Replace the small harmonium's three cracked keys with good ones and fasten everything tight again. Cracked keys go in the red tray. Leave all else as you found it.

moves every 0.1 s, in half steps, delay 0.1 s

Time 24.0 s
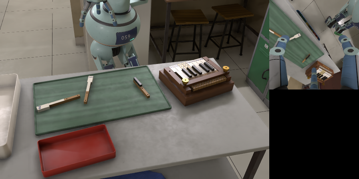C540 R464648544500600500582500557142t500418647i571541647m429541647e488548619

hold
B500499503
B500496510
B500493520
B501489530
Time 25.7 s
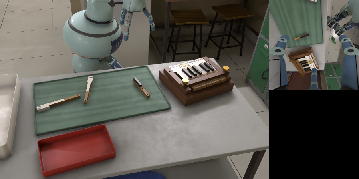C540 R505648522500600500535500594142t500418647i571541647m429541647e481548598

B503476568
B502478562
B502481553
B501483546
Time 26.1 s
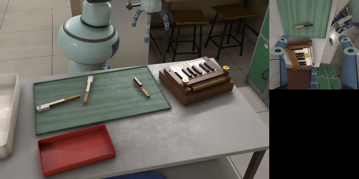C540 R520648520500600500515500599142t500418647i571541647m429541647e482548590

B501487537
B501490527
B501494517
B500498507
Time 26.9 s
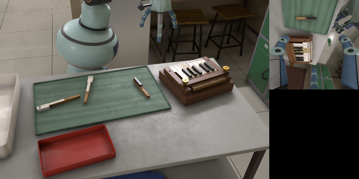C540 R529648521500600500504500600142t500418647i571541647m429541647e483548586

hold
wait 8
R500490500500508500500t500511500i491495500m509495500
R500480500500518500500t500512500i490494500m510494500
R503478496500524500500t500511500i491495500m509495500
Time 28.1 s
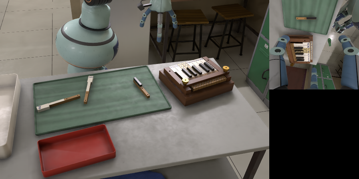C540 R529647521500600500507500600142t500421647i569540647m431540647e483547586

R508486489500528500500t500507499i491495499m509495499
R515506476500530500500t500506500i491495500m509495500
R523526465500530500500t500505500i491495500m509495500
R530536458500532500500t500506500i490494500m510494500
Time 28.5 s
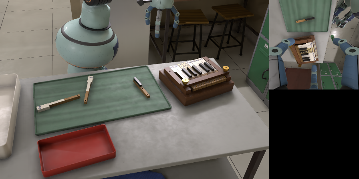C540 R531645517500600500530500595111t500435647i554531647m446531647e486549582

R530540458500534500500t500507500i490494500m510494500
R530540458500534500500t500508500i490494500m510494500
R530540456500534500500t500508500i490494498m510494498
R530542456498534500500t500508500i490494494m510494494
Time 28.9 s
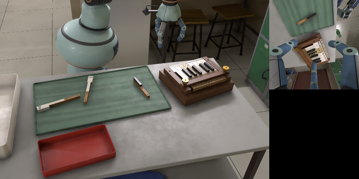C540 R538654508499600501553500584087t500443647i543525647m457525647e494555571

R530540458498534498500t500508500i490494490m510494490
R530540458500534498500t500508500i489494488m511494488
R528540455500534500500t500511494i490494491m510494491
R530540456498534500500t500512490i496498495m504498495
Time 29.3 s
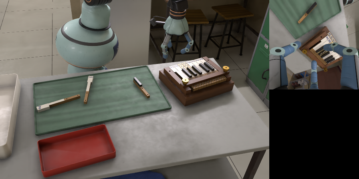C540 R544662499500600501572500570063t500452647i530517637m469517637e499560563

R530540458498534500500t500512488i497499498m503499498
R530540458500534500500t500512491i497499500m503499500
R530540458500534498500t500509495
R528540457498534498500t500501503i497498499m503498499
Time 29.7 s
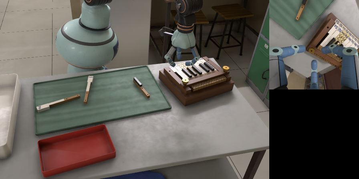C540 R551672489499600501589500546042t500470634i524514633m476514633e507572551

R526538461498532500500t500494503i499499500m501499500
R518534474498528500500t500499499
R508528489498530500500t500503496
R502514498500556498500
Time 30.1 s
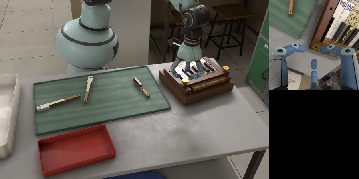C540 R556679482500600500596500526040t500468636i523513632m477513632e510578546

R502504500500586498500t500504499
R500500500500600500500
R500500500500604500500
R500500500500606500500
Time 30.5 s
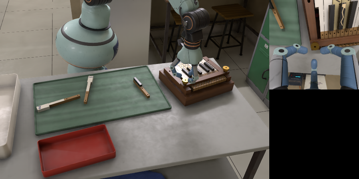C540 R556681482500600500595500470037t500473633i523513633m477513633e511579545

R500500500500604500500
R500500500500604500500
R500500500500604500500
R500500500500606500500
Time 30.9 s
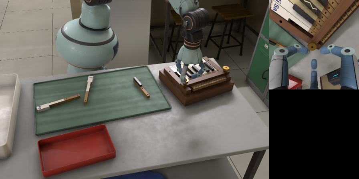C540 R556681481500600500545500411037t500474633i523513633m477513633e511579545

R500500500500604500500
R500500500500602500500
R500500500500604500500
R500500500500604500500
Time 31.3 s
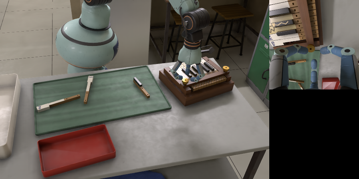C540 R556681481500600500459500409037t500474633i523513633m477513633e511579545

R500500500500604500500
R500500500500604500500
R500500500500604500500
R500500500500604500500
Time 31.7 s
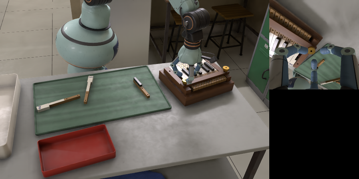C540 R556681481500600500406500465037t500474633i523513633m477513633e511580545

R500500500500604500500
R500500500500602500500
R500500500500600500500
R500500500500576500500
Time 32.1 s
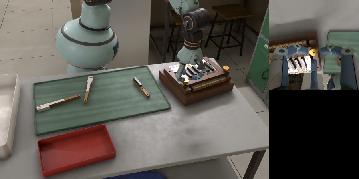C540 R556681481500600500409500542037t500474633i523513633m477513633e511580545

R500498500500550500500
R500498500500524500500
R500500500
hold
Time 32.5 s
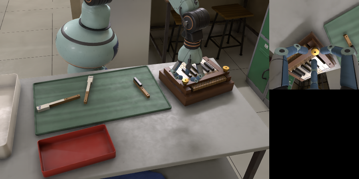C540 R556681481500600500427500569037t500474633i523513633m477513633e511579545

hold
hold
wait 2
R499514510
R498528518500502500500
